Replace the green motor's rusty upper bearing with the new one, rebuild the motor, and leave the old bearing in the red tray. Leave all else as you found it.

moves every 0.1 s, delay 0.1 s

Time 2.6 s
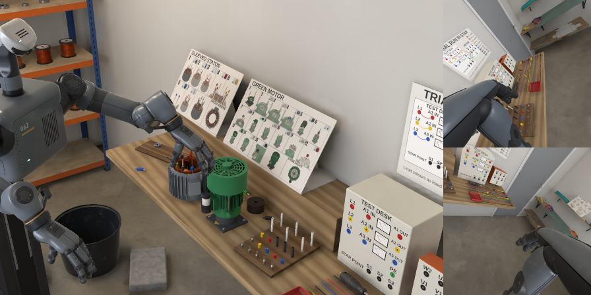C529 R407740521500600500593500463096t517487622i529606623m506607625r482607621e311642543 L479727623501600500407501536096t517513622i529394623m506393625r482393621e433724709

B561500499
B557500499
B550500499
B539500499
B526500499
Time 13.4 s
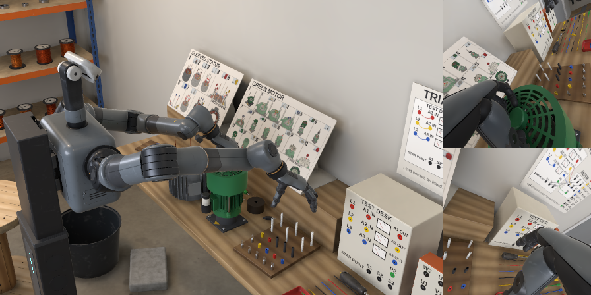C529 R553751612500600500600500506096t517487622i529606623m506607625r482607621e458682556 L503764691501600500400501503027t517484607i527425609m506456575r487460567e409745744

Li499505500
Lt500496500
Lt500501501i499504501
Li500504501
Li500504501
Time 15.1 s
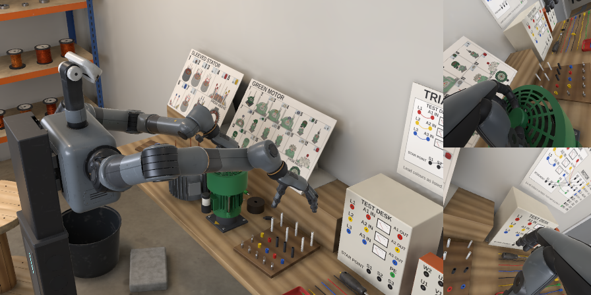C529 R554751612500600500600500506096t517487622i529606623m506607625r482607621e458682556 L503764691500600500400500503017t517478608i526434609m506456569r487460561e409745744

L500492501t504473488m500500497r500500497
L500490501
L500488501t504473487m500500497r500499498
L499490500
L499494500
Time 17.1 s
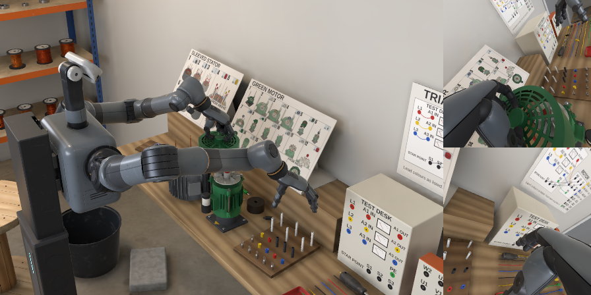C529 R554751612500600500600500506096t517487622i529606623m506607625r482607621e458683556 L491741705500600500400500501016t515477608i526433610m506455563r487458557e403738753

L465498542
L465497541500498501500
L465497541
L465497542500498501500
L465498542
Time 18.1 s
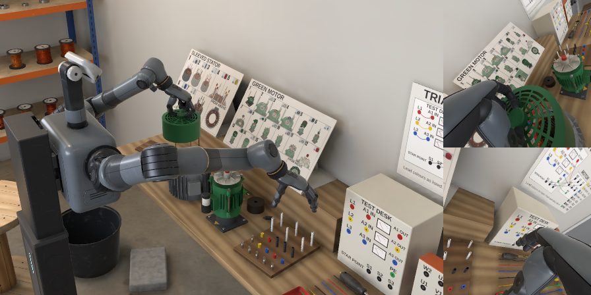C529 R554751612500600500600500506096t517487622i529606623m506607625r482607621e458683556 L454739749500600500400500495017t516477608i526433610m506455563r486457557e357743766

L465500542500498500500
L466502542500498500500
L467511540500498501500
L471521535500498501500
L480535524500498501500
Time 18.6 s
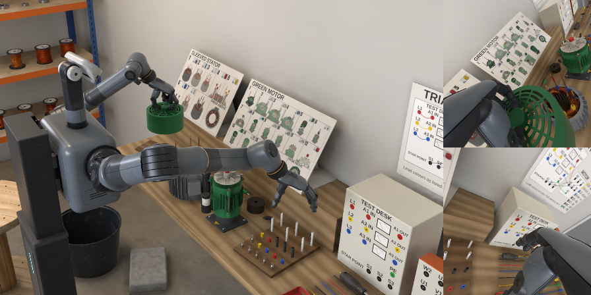C529 R553751612500600500600500506096t517487622i529606623m506607625r482607621e458683556 L436744770500600500400500492017t516477608i526433610m506455563r486457557e339747762

L489547513500498500500
L496553505500498500500
L499553501501498500500
L500554499501498501500
L500553499500498500500
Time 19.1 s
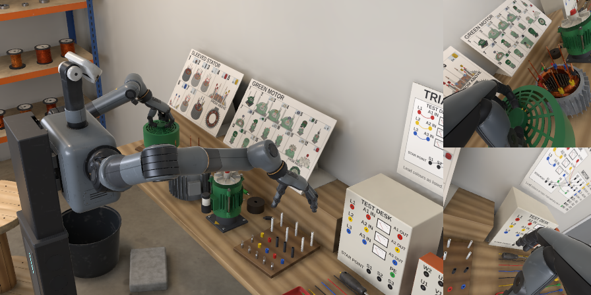C529 R554751612500600500600500506096t517487622i529606623m506607625r482607621e458683556 L433771774500600500401500488017t516477608i526433610m506455563r486457557e329758752

L500553499500498500500
L499550499
L499531499500499500500
hold
L500499500
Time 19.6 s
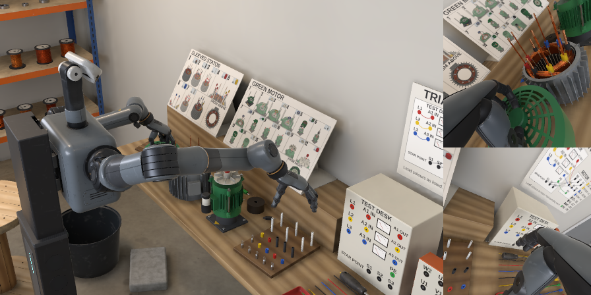C529 R554751612500600500600500506096t517487622i529606623m506607625r482607621e458683556 L433791774500600500401500486017t516477608i526433610m506455563r486457557e326763746

hold
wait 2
L500515500
L500530500
L500529500
L500519500e500508492
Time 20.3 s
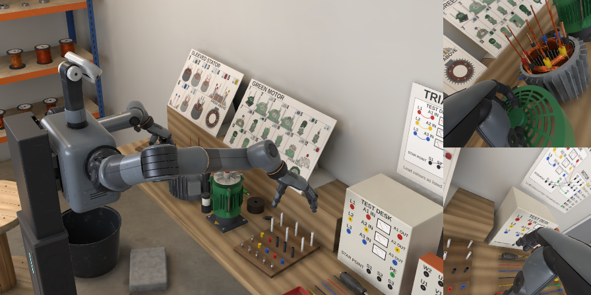C529 R554751612500600500600500506096t517487622i529606623m506607625r482607621e458683556 L433799774500600500401500486017t516477608i526433610m506455563r486457557e326766744

L499512500
L500510499
L500508499
L500508500
hold
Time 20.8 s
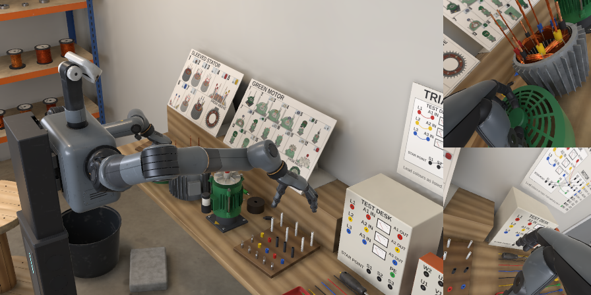C529 R554751612500600500600500506096t517487622i529606623m506607625r482607621e458682556 L433805774500600500401500486017t516477608i526433610m506455563r486457557e326768742

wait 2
L500501500t505479492i498521487
L500499500t502493498i500508497
Lt500501500i500499500
Lt500502500
Lt500502500i500498500
L500499499t500502500i500498500
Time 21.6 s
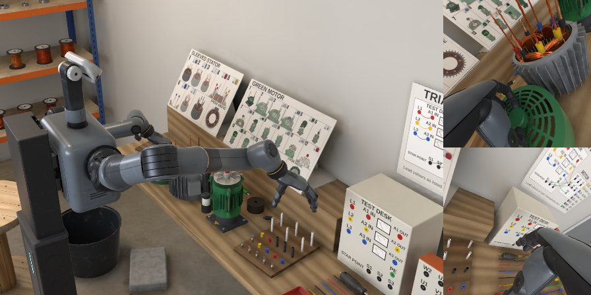C529 R553751612500600500600500506096t517487622i529606623m506607625r482607621e458682556 L433805774500600500401500486020t516479609i526431610m506455563r486457557e326768742

L500496500t500506500i501493499m500500502r500501501
L500491500t501509501i501491499m500501506r500501505
L500484500t501505499i501494499m500500506r500503507
L499480500t501500499m500500506r500502507
L499485500m500500506r500501505
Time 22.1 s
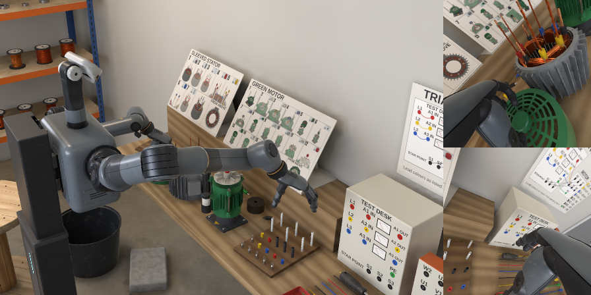C529 R554751612500600500600500506096t517487622i529606623m506607625r482607621e458682556 L433799774500600500401500486031t517486608i527423609m506456569r487460563e326766743

Lr500500503
Lm500500504r500500502
Lm500500502
hold
Lt500501503i500497505m500500504
Lt500508511i501488513m500496522
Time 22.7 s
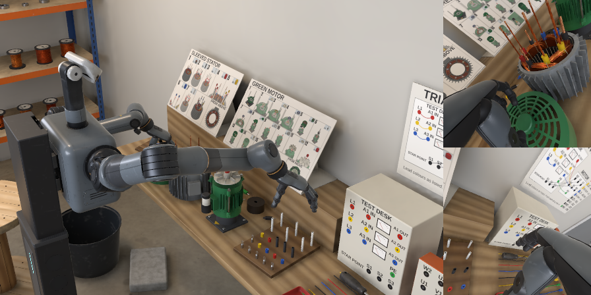C529 R554751612500600500600500506096t517487622i529606623m506607625r482607621e458682556 L433798774500600500401500486029t517485608i527423609m506456575r487460567e326766744

Lt500519514i502478514m500473542
Lt500525510i502476508m500448544
Lm500447527
Lm500461508
Lt500504500m500481500
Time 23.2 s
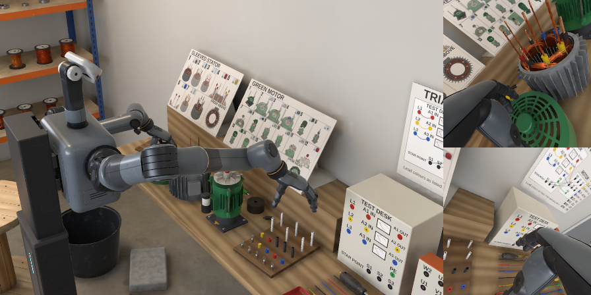C529 R554751612500600500600500506096t517487622i529606623m506607625r482607621e458682556 L433798774500600500401500486089t517509623i529395624m506412625r487460567e326766744

Lt500502500
hold
L501499500t500499500i500501500m500500499
L505485495t500494502i499506502m500506500
L510466488500501500500t500489502i499511501m500512500
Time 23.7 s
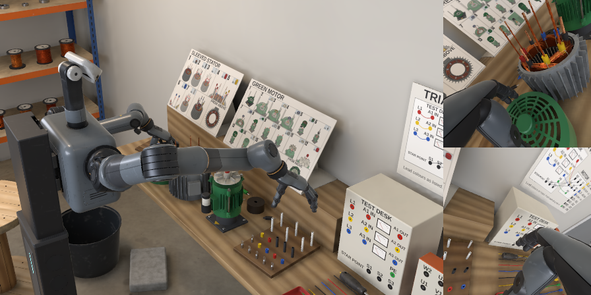C529 R553751612500600500600500506096t517487622i529606623m506607625r482607621e458682556 L434795773500600500401500486096t517511622i529396624m506395624r487460567e327766744

L514454483500502500500t500484501i499514501m500512500
L515451482500502500500m500512500
L515452482500502500500t500491499i499509499m500512500
L515451483500502500500t500491500i499510500m500512500
L515452483500502500500t500487500i499511500m500512500
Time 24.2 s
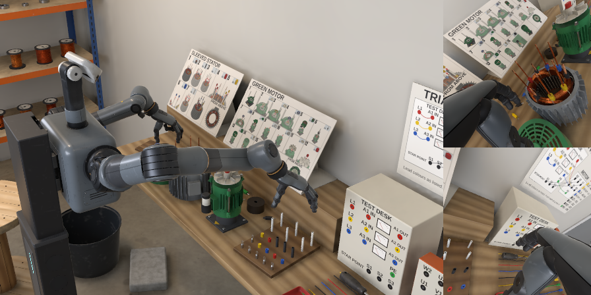C529 R553751612500600500600500506096t517487622i529606623m506607625r482607621e458682556 L442770764500600500401500489062t517493623i527414625m506415625r487460567e337760754

L515452482500502500500t500486500i499512500m500512500
L519460477500503500500i499511500m500511500
L524472471t500498500i499505500m500505500
L529487465499502500500t500498500i500504500m500503500
L532498461499502500500t500501500i500501500
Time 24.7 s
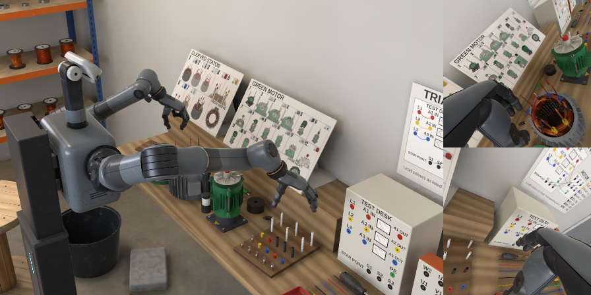C529 R553751612500600500600500506096t517487622i529606623m506607625r482607621e458682556 L453752750500600500400500493037t517480624i526427625m506428625r487460567e354753762

L534503460500502500500t500493499i500505499m500505499r500500499
L534504460500502499500t500498500i500501500m500501500r500500501
L534504458500502499500m500499500r500500501
L533504459500502499500m500498500r500500501
L533504459500502499500i500499500m500499500
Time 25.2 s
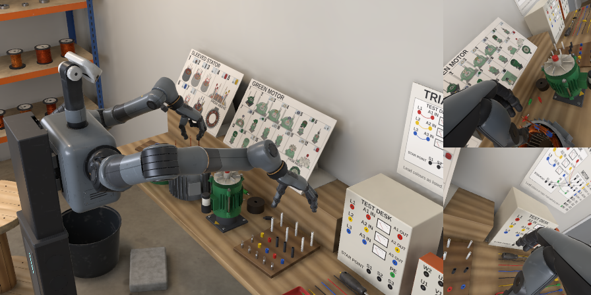C529 R554751612500600500600500506096t517487622i529606623m506607625r482607621e458682556 L472754728500600500400500496032t517478624i526429625m506429625r487460567e376752760

L534504459499502500500
L534504460500502500500
L534504460500502499500
L533504459500502499500
L533504459499502499500
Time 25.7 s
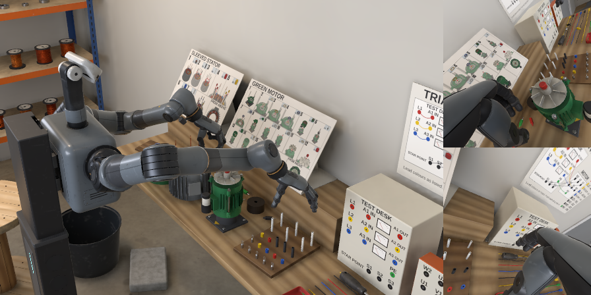C529 R554751612500600500600500506096t517487622i529606623m506607625r482607621e458682556 L490757706499600500400499500033t517478624i526429625m506429624r487460567e398750750

L533504460500502499500
L533504461500502499500
L524502471
L510501488
hold
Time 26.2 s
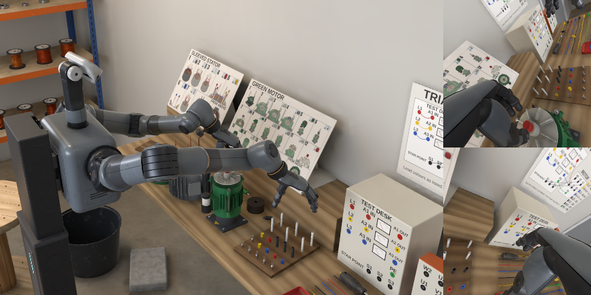C529 R554751612500600500600500506096t517487622i529606623m506607625r482607621e458682556 L504758689500600501400500503033t517478624i526429625m506429624r487460567e412747739

hold
hold
L500500500
L500502499
L499508500
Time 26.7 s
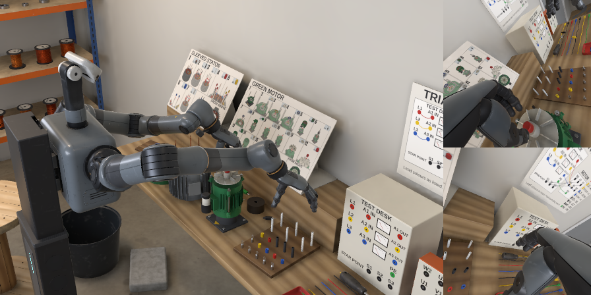C529 R554751612500600500600500506096t517487622i529606623m506607625r482607621e458682556 L503758690500600500400500503033t517478624i526429625m506429624r487460567e411747740

L499513500
L499513500
L499511500
L500509500
L500507500
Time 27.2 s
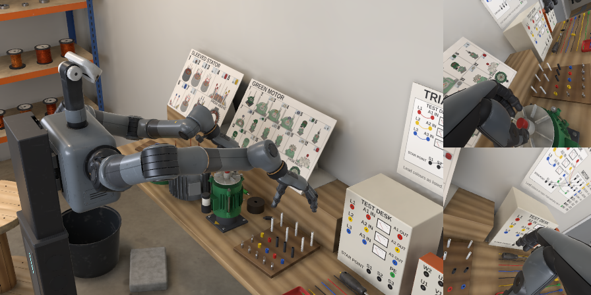C529 R554751612500600500600500506096t517487622i529606623m506607625r482607621e458682556 L503765690500600500400500503033t517478624i526429625m506429624r487460567e410750740

L500504500
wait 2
Lt500499500i500501500m500501500
Lt500495500i499505500m500505500
hold
Lt500495500i499505500m500505500
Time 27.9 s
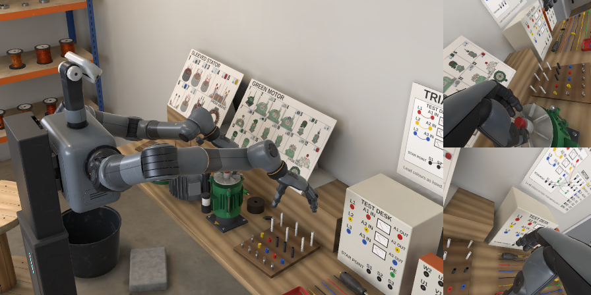C529 R554751612500600500600500506096t517487622i529606623m506607625r482607621e458682556 L503766690500600500400500503028t517475624i525431625m506431624r487460567e409751740

Lt500499500i499506500m500505500
Lt500501500i499506500m500505500
Li499506500m500505500
Li499506500m500505500
Li499506500m500505500
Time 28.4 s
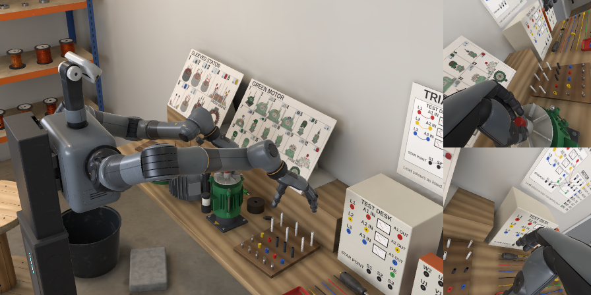C529 R554751612500600500600500506096t517487622i529606623m506607625r482607621e458682556 L503766690500600500400500503019t517475624i525440625m506439625r487460567e409751740

Li499506500m500505500
Li499506500m500505500
Li500502499m500505500
Lt500495499i500504498m500501499
Lt502476493i499512495m500508495r500500498
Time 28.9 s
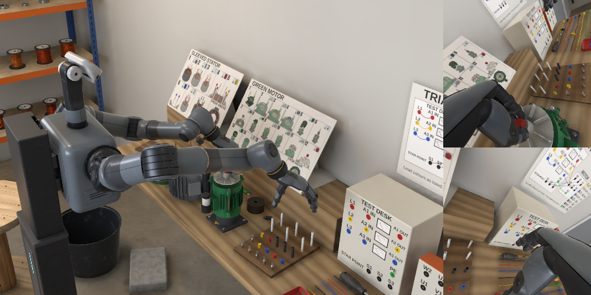C529 R554751612500600500600500506096t517487622i529606623m506607625r482607621e458682556 L503765690500600500400500503014t517476624i524446625m506445625r487460567e409751740

Lt504463486i498518492m500514491r500500497
L499500500t504466487m500515491
Lt505467487i498519492m500517491r500500497
L499499500r500500497
L500498501m500517490r500500497
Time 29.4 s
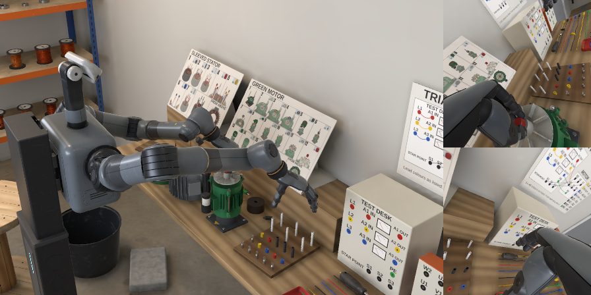C529 R554751612500600500600500506096t517487622i529606623m506607625r482607621e458682556 L503766690501600500400501503010t515472623i524446625m506444625r487460563e409751740

L500496501r500500497
L500494500t506466486m500518489r500500497
L499493499t507462483i498522489m500520487
L499491499t508458480i498524488m500522486r500499497
L499490500t508456477i498526486
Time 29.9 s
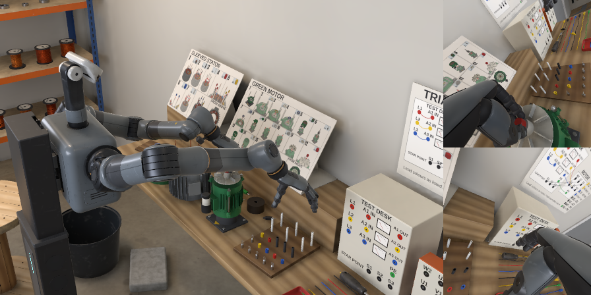C529 R554751612500600500600500506096t517487622i529606623m506607625r482607621e458682556 L503765690500600500400500503009t516472623i524446625m506446624r487460559e410750740

L499489500
L499494500t507460481i498524487m500518489r500499499
L500496500t506467486i498521490m500515491r500499499
L500498500t506469488i498520491m500514492r500499499
L500499500t506468487r500499499
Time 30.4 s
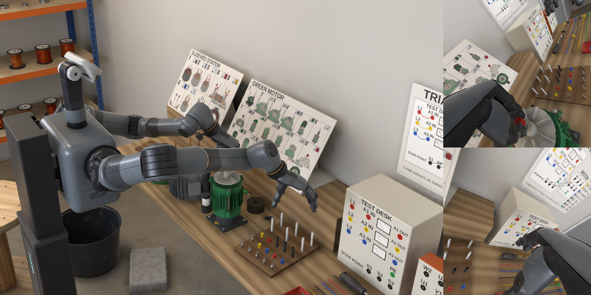C529 R554751612500600500600500506096t517487622i529606623m506607625r482607621e458682556 L503761690500600500400500503009t516471623i524446625m506446624r487458557e411749740

Li498521490
hold
Lt505470488i498520491m500513493
L496495506500499500500t504475492i499517493m500510495
L491488515500497500500t503480494i499515494m500508496
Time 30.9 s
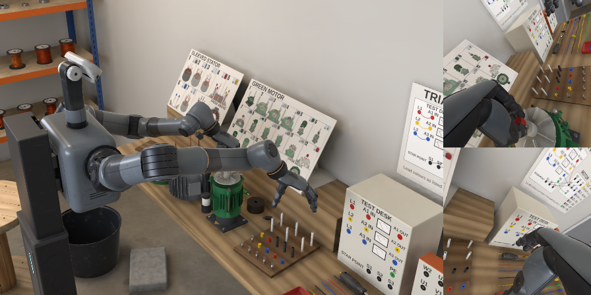C529 R554751612500600500600500506096t517487622i529606623m506607625r482607621e458682556 L503760690500600500400500503009t517471623i524445626m506446624r486457556e410749740

L482488527500494500500t503483495i499513495m500507496
L475493538500491501500t502484496i499512495m500506497
L472496544500489501500i499513494
L471497545500489500500t502482495
L471498545500489500500t502480494i499513495
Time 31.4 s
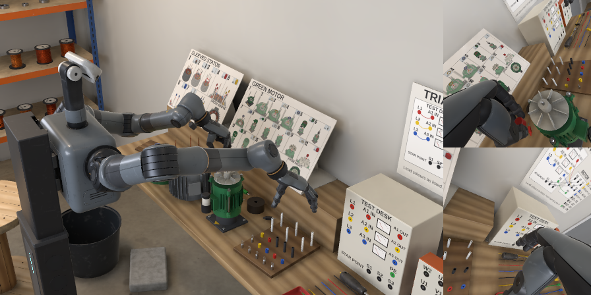C529 R553751612500600500600500506096t517487622i529606623m506607625r482607621e458682556 L492756708500600500401500488010t517473624i524446625m506447623r486457556e398751750

L471498545500489501500t502481495i499512496
L471498545500489501500m500505498
L471498546500489501500t502482495e465500516
L471498546500489500500
L471497545501489500500t501487496i499511495m500504498
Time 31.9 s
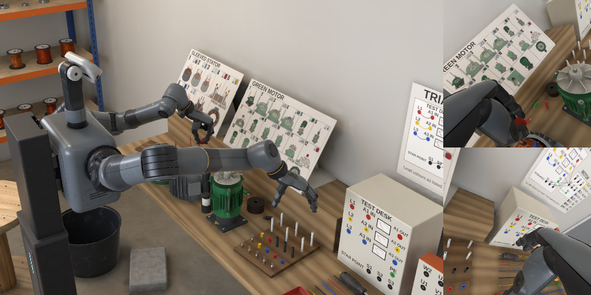C529 R554751612500600500600500506096t517487622i529606623m506607625r482607621e458682556 L476755732500600499405500468010t517472624i524446626m506447624r486457556e379753758

L470498544501489501500t501487497i499511496
L469498543500489501500t501488497i499510496m500503498
L467500543500489501500i499509497m500502499
L466503541500489500500
L464509539500489500500t501485496i499510496m500504498
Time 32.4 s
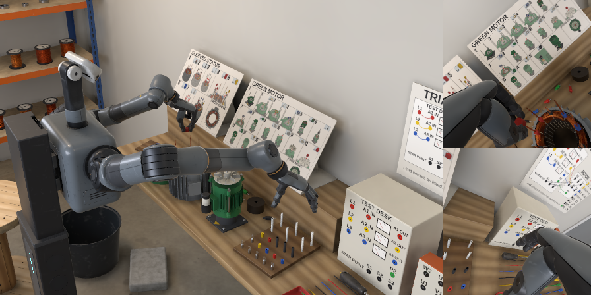C529 R554751612500600500600500506096t517487622i529606623m506607625r482607621e458682556 L459754756500600500414500449011t517473624i524446626m506446624r486457556e360754761

L464517536501488501500t501488497i499510496m500503499
L466523532501489501500t501487497
L466527531500489500500t502488497
L466529530500489500500
L466529529501489500500t502486496i499510496m500504498
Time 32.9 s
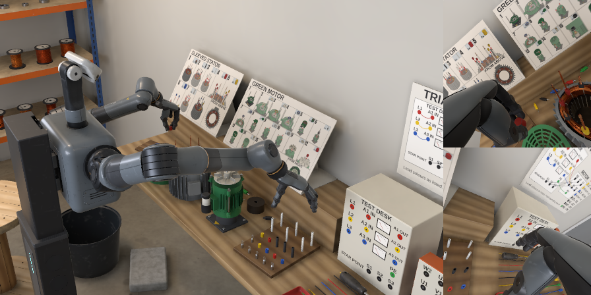C529 R554751612500600500600500506096t517487622i529606623m506607625r482607621e458682556 L440765774501600499426500432011t516473624i524446625m506446624r486457556e338757756

L466529529501489501500
L467529529500489501500
L467529530500489500500t502488497
L466530530500489500500
L466529529500489500500t502486497
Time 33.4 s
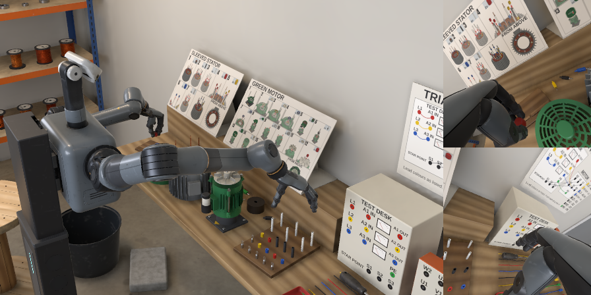C529 R554751612500600500600500506096t517487622i529606623m506607625r482607621e458682556 L422781790500600499441500419010t517473623i524446625m506446624r486457556e323761746

L466529530501488500500t502484496i499511496m500504498
L466529530501488501500t502483496i499512496m500505498
L466530529500489501500e487502488
L467529529500489500500t501486496i499512495m500504498e489502489
L466530530501489500500t501488497i499511496
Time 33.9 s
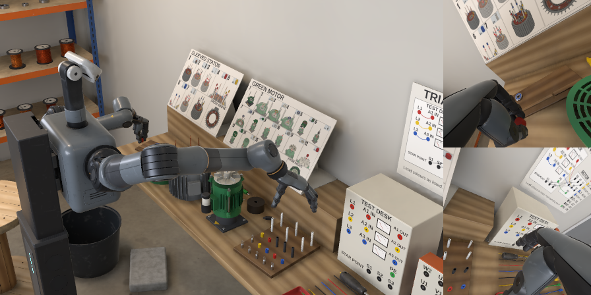C529 R554751612500600500600500506096t517487622i529606623m506607625r482607621e458682556 L405795805500600499458499409010t517472624i524446626m506446624r486457556e316763739

L466529530501489500500t501487497
L466529529500489500500i499510496m500503499
L472528524500491500500t502485496
L480527517501494500500t502483495i499511495m500504498
L489522510501496501500
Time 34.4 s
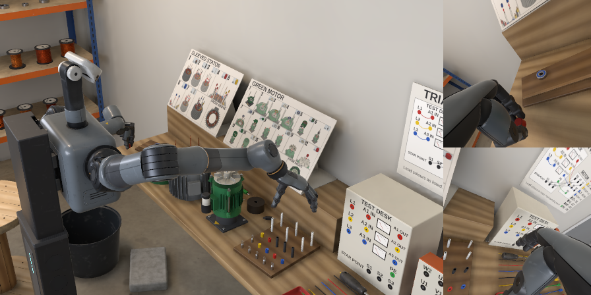C529 R553751612500600500600500506096t517487622i529606623m506607625r482607621e458682556 L388811820500600499476499403011t516473624i524446625m506446624r486457556e315766735

L496515503t502486496i499511496m500504498
L500512500t502489498i499510497m500503499
L500511499
L501507500i499510496
L500503500t502488497
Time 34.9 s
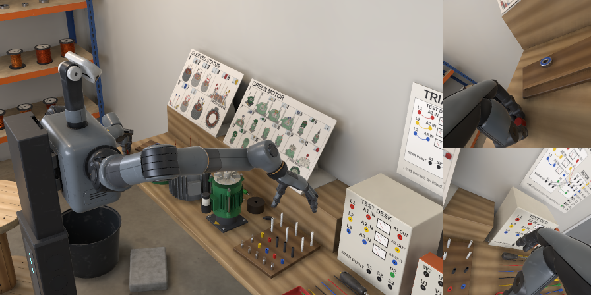C529 R554751612500600500600500506096t517487622i529606623m506607625r482607621e458682556 L385820822500600500480500402011t516473624i524447626m506446624r486457556e317768734

Lt502485496
Lt502484495i499510496m500503498
Lt502485496i499510496
Lt501493499i500504499m500502499
Lt500501500i500499500m500500501
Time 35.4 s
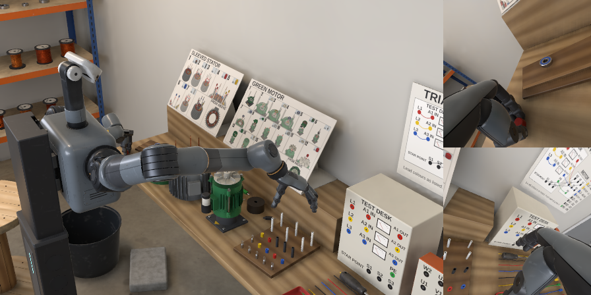C529 R553751612500600500600500506096t517487622i529606623m506607625r482607621e458682556 L385820823500600500480500402010t516473623i524446625m506446624r486457556e317768733

Lt500501500m500499500
Lt500501500i500498500m500498500
Lt500502500i500497500m500497500
Lt501503500i500495500m500496500
Lt501508499i501485499m500487500r500502505
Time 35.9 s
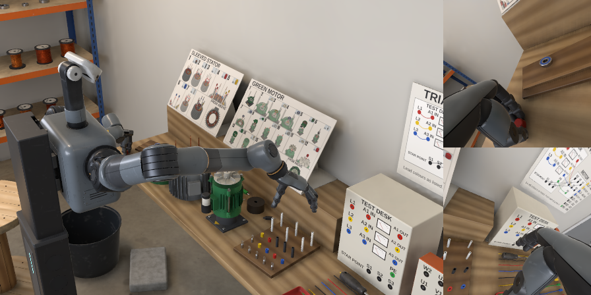C529 R553751612500600500600500506096t517487622i529606623m506607625r482607621e458682556 L385820822500600500480500402015t516476624i524446625m506444624r486457556e317768733

Lt501513499i502475499m500484500r500503506
Lt501513499i502476498r500502507
Lt500508500i502482498m500492500r500501506
Lt500499501i501492499m500495501
Lt500494501i500504502m500495501r500500503
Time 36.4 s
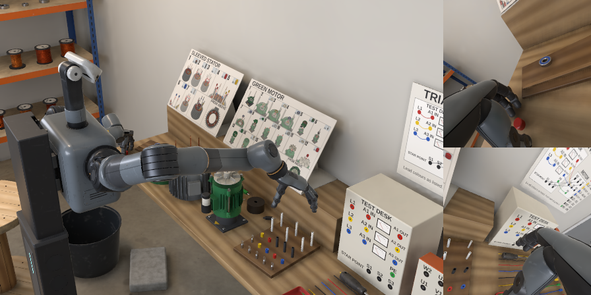C529 R553751612500600500600500506096t517487622i529606623m506607625r482607621e458682556 L385821822500600500480500402050t517489623i527418622m506429624r487460564e317768733

Lt500493500i500504502m500497501
Lt500492500i499506501m500499500
Li500505500
hold
Li500504500
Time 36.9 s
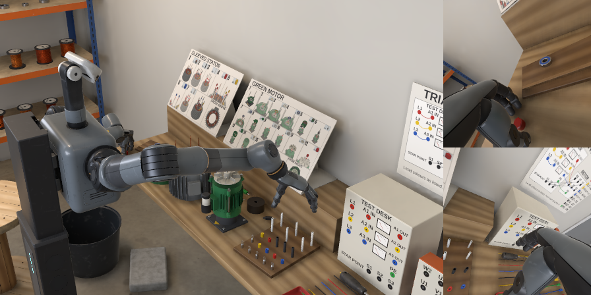C529 R553751612500600500600500506096t517487622i529606623m506607625r482607621e458682556 L385821822500600500480500402042t517483624i526424624m506426624r487460566e317768733

Lt500494499i500501500m500503499
Lt501488498i500504500m500506499r500500497
Lt501483497i500506499m500508498
L500498500t500502501i500500501m500498501r500500499
L499492500i500499501r500500503
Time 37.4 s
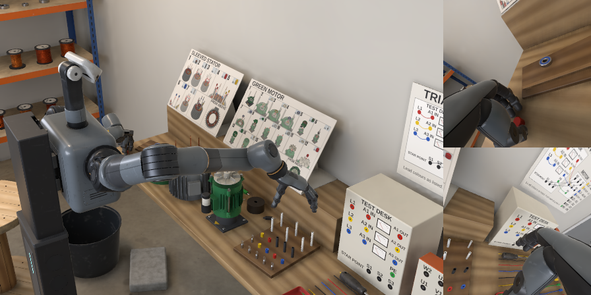C529 R554751612500600500600500506096t517487622i529606623m506607625r482607621e458682556 L385821822500600500480500402023t518470622i526429624m506432623r487460564e317768733

L500485500r500500503e495493504
L501481499
L510475492500503499500
L523468482500508499500
L531465475500510500500
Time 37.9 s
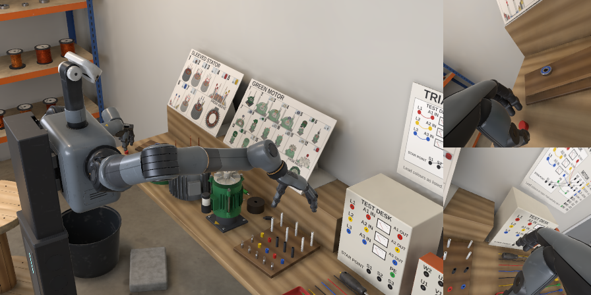C529 R553751612500600500600500506096t517487622i529606623m506607625r482607621e458682556 L390809819501600500475500403036t517480624i526426625m506427624r487460567e314765735

L533464474500511501500
L532465474499511500500
L533465474499511500500
L532465474500511500500e508490516
L532465473500511500500
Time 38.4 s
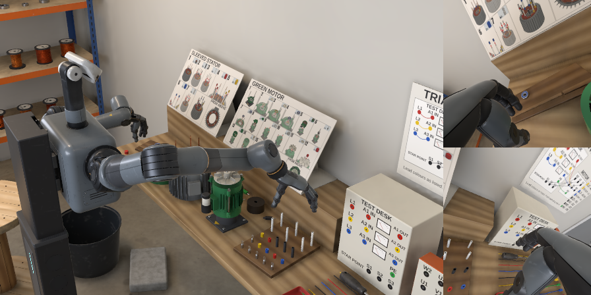C529 R553751612500600500600500506096t517487622i529606623m506607625r482607621e458682556 L405792806500600500458500409036t517480624i526426625m506427624r487460567e316762740

L533465473499511500500
L533465474499511500500
L533465474500511500500
L532465474500511500500
L532465474499511499500
